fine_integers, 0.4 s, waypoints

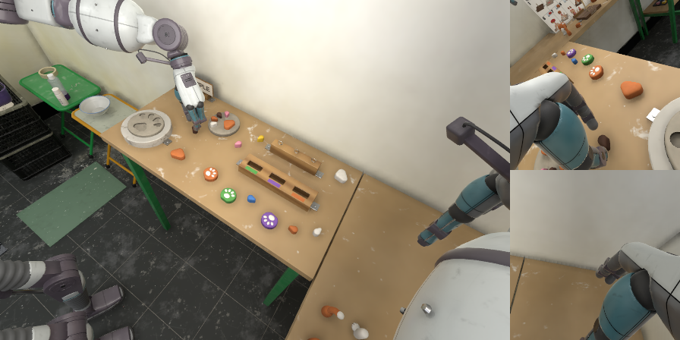R 894 -395 267, 0 0 -100, 100 1 0, 119, tips 21 -14 152, 30 130 154, 6 130 155. L 645 241 47, 0 0 -100, -11 99 0, 16, tips 22 -32 153, 23 -83 154, 8 -54 91. Base. Camera 487 -366 610, 35 48 -80, 87 -49 8
89375,-39504,26659,-22081,-22320,-61,11900,2132,-1359,15191,2992,12959,15360,576,13026,15451,64542,24074,4727,-1677,31331,39,1649,2166,-3172,15291,2281,-8283,15441,846,-5438,9113,0,0,0

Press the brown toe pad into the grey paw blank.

89381,-39500,26655,-22080,-22321,-61,11900,2124,-1353,15192,2996,12954,15362,572,13023,15453,64550,24074,4524,-1678,31330,39,1957,2159,-3078,15344,2180,-8592,15482,867,-5446,9309,19,2,-1
